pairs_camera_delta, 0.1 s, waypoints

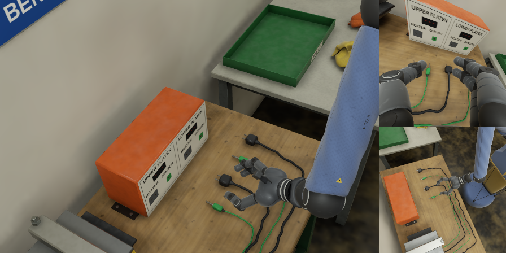R 143 163 1255, -59 -2 80, 48 -81 34, 62, tips 0 -50 177, 15 35 178, -15 35 178. Base. Camera 1200, -9 -68 -72

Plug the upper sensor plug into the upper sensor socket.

position x=-8 y=+38 z=+28 rotation rx=-1.5 ry=-2.8 rz=-6.9 grip=-21 thumb thumb_x=+0 thumb_y=+12 thumb_z=+0 index index_x=+0 index_y=-11 index_z=+0 middle middle_x=+0 middle_y=-11 middle_z=+0 | base forward=+0 left=+0 turn_left=+0.0
